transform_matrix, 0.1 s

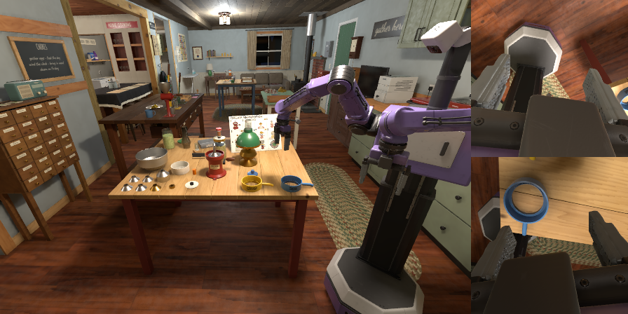R 192 -597 254, -1 1 -100, -47 -88 0, 94. L 454 -74 331, 0 0 -100, 0 -100 0, 94. Base. Camera 1216 -14 730, -66 -61 -43, -67 74 -2
right matrix: 0.883 -0.470 -0.012 0.192 -0.470 -0.883 0.006 -0.597 -0.013 0.000 -1.000 0.254; gripper: 0.094
left matrix: 1.000 0.001 0.001 0.454 0.001 -1.000 -0.001 -0.074 0.001 0.001 -1.000 0.331; gripper: 0.094
base: 0.000 0.000 0.000

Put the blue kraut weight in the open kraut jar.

right matrix: 0.758 -0.652 -0.007 0.209 -0.652 -0.758 0.000 -0.626 -0.005 0.004 -1.000 0.199
left matrix: 1.000 0.001 0.000 0.454 0.001 -1.000 0.000 -0.075 0.000 0.000 -1.000 0.331
